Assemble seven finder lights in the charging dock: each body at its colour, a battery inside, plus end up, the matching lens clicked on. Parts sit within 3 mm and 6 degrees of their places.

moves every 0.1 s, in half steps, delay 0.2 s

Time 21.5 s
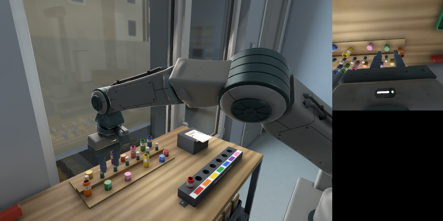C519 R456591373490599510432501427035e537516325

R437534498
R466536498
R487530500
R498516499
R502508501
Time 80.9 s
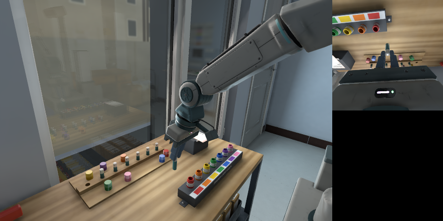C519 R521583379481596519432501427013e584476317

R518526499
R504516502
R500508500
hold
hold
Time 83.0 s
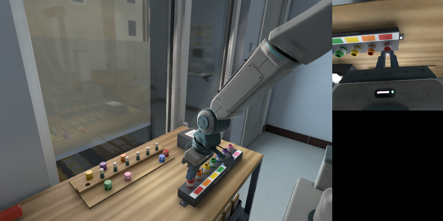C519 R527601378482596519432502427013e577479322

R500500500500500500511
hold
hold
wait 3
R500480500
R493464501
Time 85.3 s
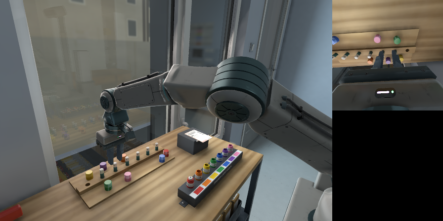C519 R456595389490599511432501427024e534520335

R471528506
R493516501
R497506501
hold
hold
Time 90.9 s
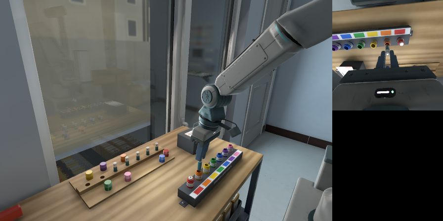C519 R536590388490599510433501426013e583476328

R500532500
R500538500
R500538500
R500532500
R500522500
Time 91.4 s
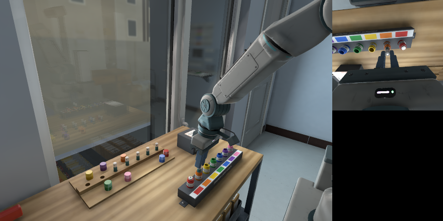C519 R536599388490599510433501426013e577478329

R500512500
R500504500
hold
hold
R500500500500502500512
hold
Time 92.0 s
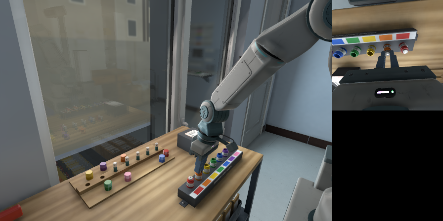C519 R536601388490599510433500426013e574480331

hold
hold
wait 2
R500482500
R493466501
R464462506
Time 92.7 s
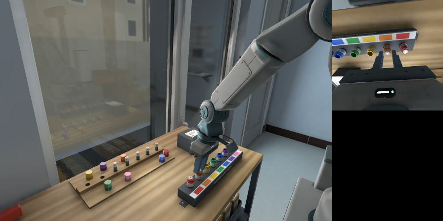C519 R536601388490599510432501427025e575479330

R431472512
R405486516e437536489
R393494517499498497500
R388500519497500497500
R387500521496500498500
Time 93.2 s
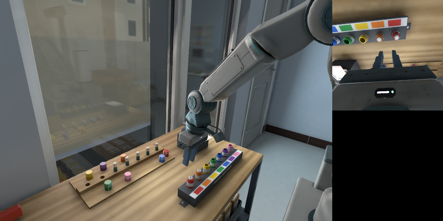C519 R521594390491599510432501427025e566485327

R390500520496500498500
R390500520496500498500
R388502519496500498500
R388500519496500498500
R388500519498500499500
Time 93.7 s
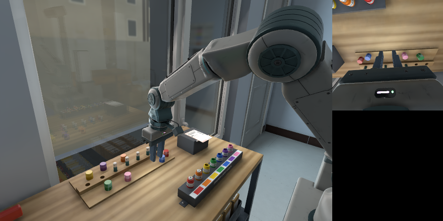C519 R491594395494600507432501427025e547501332

R388502519498500499500
R396512521
R410522519500500500500
R442528511
R472526505
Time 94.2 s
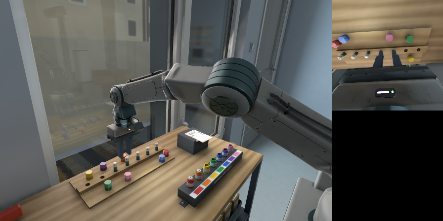C519 R461597400497600505432501427025e534524345

R493516501
R497506501
hold
hold
hold
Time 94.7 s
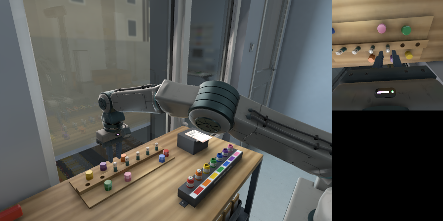C519 R458601401496600505432501427025e532529348

R500510500
R500520500
R500524500
R500520500
R500514500
hold
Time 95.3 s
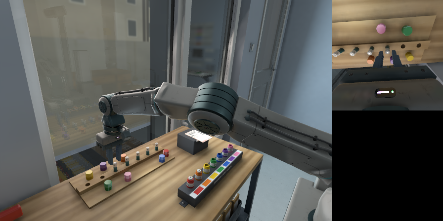C519 R458605401496600505432501427025e531530348

hold
R502500501500500500483
hold
hold
hold
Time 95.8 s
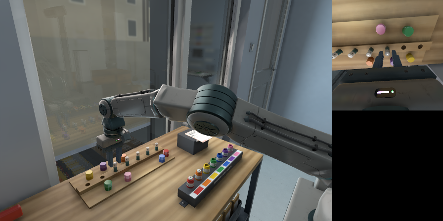C519 R458606401496600505432501427013e531531348

hold
R500500500500500500495
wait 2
R500478500
R504454500e504484495
R522430499
R544420496
R572424496
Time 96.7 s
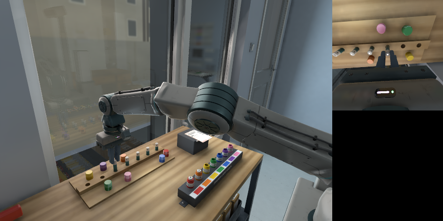C519 R458600401496600505432501427013e532526347

R597442494
R611462493
R614472495
R614480495502500496500e559428463
R617486494e559436467
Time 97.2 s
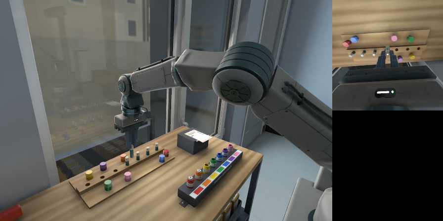C519 R480585400495600505432500427013e546502337

R618494492
R619498495501500498500
R618500497
R616500496502500496500
R617500494
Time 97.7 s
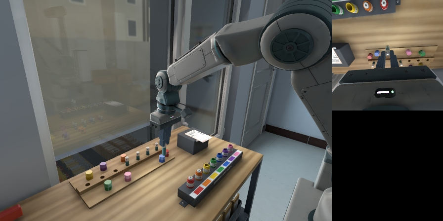C519 R514582399496600506432502427013e564486331

R614502495
R606512493
R592524496
R556530497
R524528500
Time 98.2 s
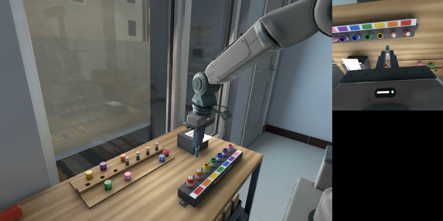C519 R540584398497600507432503427013e582476332

R504520500
hold
R500502500502500501500
hold
hold
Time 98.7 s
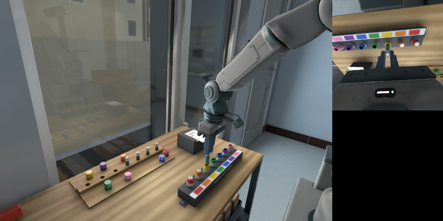C519 R545589398497600507432504427013e581477332

hold
R500504500499500502500
R500510500497500501500
R500518500497500501500
R500524500
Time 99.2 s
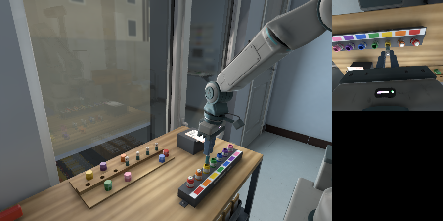C519 R545590398497600507432503427013e580477333

R501532498
R500538500
R500538500
R500532500
R500522500
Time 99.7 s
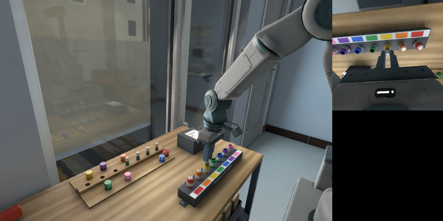C519 R545599398497600506432502426013e575480336

R500512500
R500504500
hold
hold
hold
R500500500500500500512
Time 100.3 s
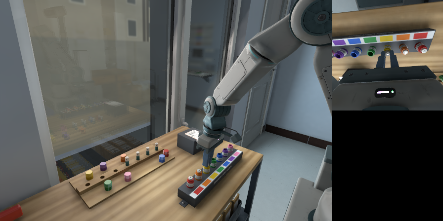C519 R545602398497600506432502426013e573481337

hold
hold
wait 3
R500482500e506496487
R493466501
R464462506
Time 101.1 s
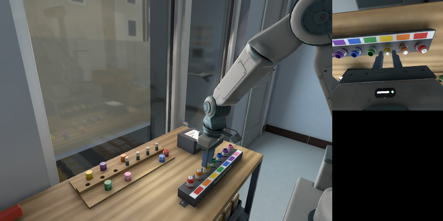C519 R545600398497600506432502427025e573481336

R432470513
R406484519
R395496518498500499500
R390502520496500498500
R387500521496500498500
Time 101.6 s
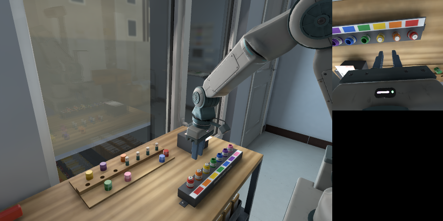C519 R527594401497600506432502427025e565485334

R388500519496500498500
R389500518
R390500520498500499500
R390500520496500498500
R389502522
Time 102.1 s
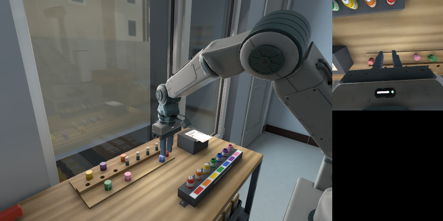C519 R498594405500600503432502427025e548501340

R389504522497500501500
R397512519
R411522517
R442528511
R473526505500500500500
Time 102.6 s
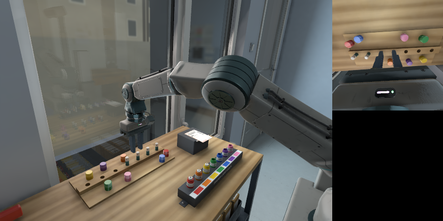C519 R471597410501600500432501427025e536522352

R492514503
R497508501
hold
hold
hold
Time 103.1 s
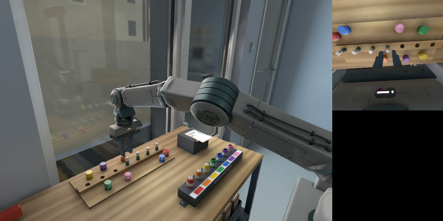C519 R467601410501600500432501427025e534528355

R500508500
R500518500
R500524500e497510492
R500520500e494512493
R500514500
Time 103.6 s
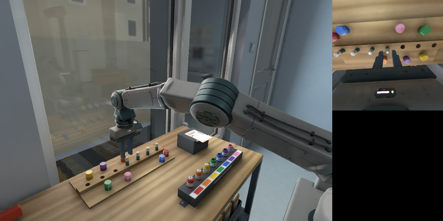C519 R467604410501600500432501427025e533529354

hold
R502502501
R500500500500500500483
R500500500
hold
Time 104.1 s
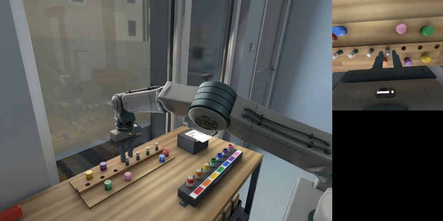C519 R467606410501600500432501427017e533530354

hold
hold
R500500500500500500495
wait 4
R500482500
R503462499
R511436500
R523422497
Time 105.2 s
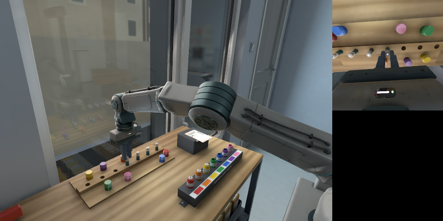C519 R467602411501600500432501427013e533528354

R550424496
R578438494500500500500
R595454495
R602468494
R605480495501500498500
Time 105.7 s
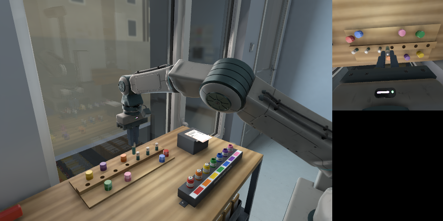C519 R482586410500600500432500427013e542510347

R606486493e549438465
R608492494502500496500
R608496494
R608498494
R608498494501500498500
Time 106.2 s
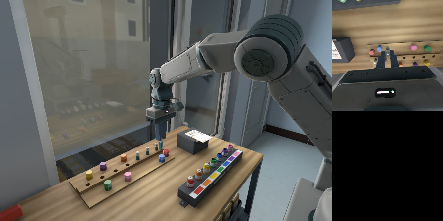C519 R509582409501600502432502427013e556493339

R606500493
R605500495501500498500
R605500495
R604504494
R594516492
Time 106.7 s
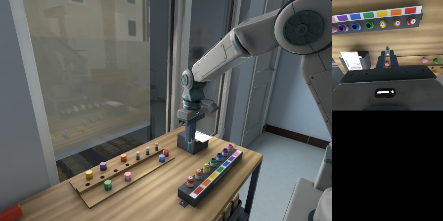C519 R537582408501600502432503427013e572481337

R579526496
R547530497
R518526499501500498500
R503516499
R500506500
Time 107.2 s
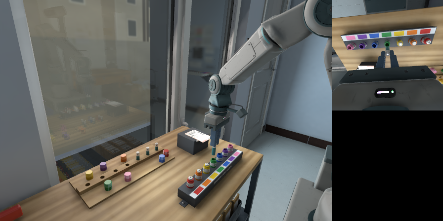C519 R554587407502600502432503427013e579478339

hold
hold
R497500501
hold
R500500500
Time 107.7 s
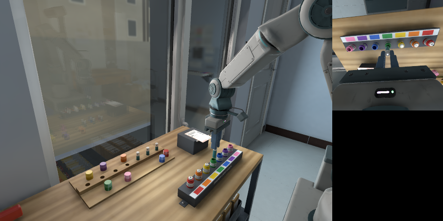C519 R554589407502600503432503426013e578478339

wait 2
R500504500499500502500
R500510500498500504500
R500518500
R501526498
R501534498
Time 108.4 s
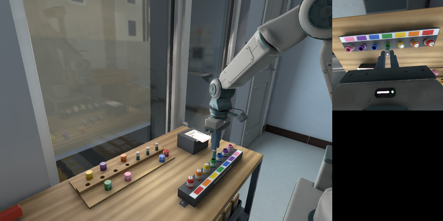C519 R554590407501600502432502427013e578479340

R500540500
R500538500
R500532500
R500522500
R500512500
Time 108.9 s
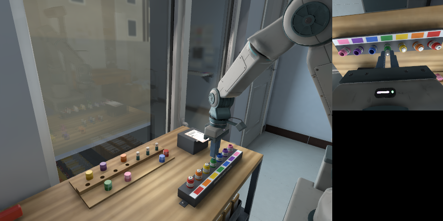C519 R554600407501600502432502426013e572482343

hold
R500500500
R500500500
hold
R500500500500500500511
hold
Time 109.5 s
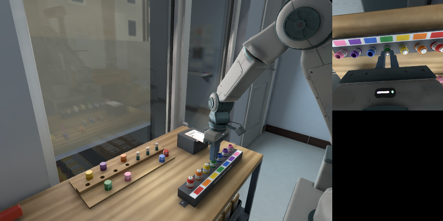C519 R554602407501600502432502426013e571482344

hold
hold
hold
hold
R500482500e503496488
R494466499
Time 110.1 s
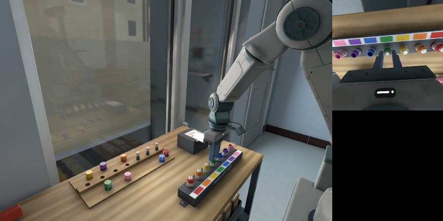C519 R554602407501600502432502426024e571483344

R465462504
R435470512
R408484520
R394494520
R390500520
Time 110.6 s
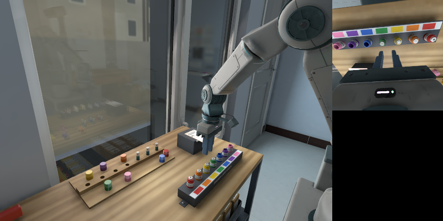C519 R539594410501600502432502426024e568484341

R389502522
R389500522499500502500
R390500520
R390500520499500502500
R389500522
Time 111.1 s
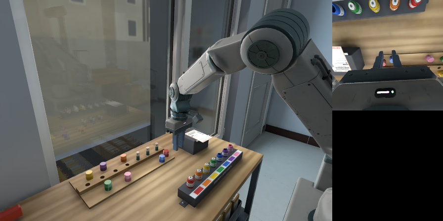C519 R510594414501600501432501427024e553497345

R389500522
R392504521499500502500e451576535
R399514520
R411524517
R444528512
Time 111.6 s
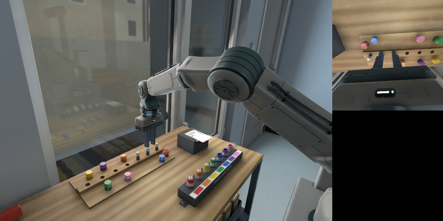C519 R482596419501600500432501427024e540516353

R475524506
R493514501
R498508499
hold
R500500500
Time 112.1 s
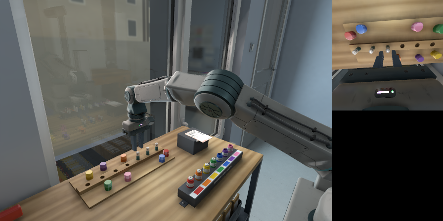C519 R477601420500600500432501427024e537524358

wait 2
R502510501
R502518501
R500524500
R500520500
R500514500
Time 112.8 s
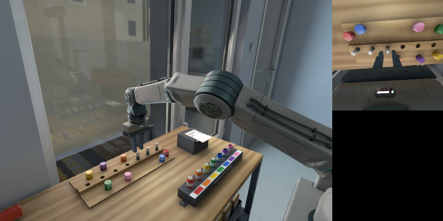C519 R477603420500600500432500427024e536525358

hold
hold
R500500500500500500484
hold
hold
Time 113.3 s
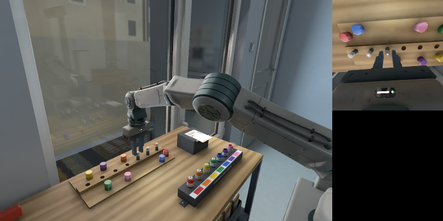C519 R477606420500600500432500427024e536526358

hold
hold
R502500501500500500495
hold
hold
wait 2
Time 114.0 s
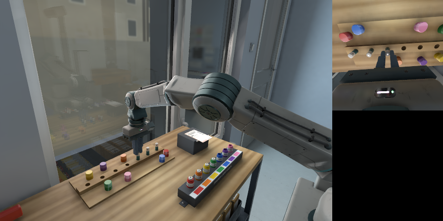C519 R477606420500600500432500427013e536526358

hold
R500478500
R503456499
R516428499
R534416498
R564422494
R591442493
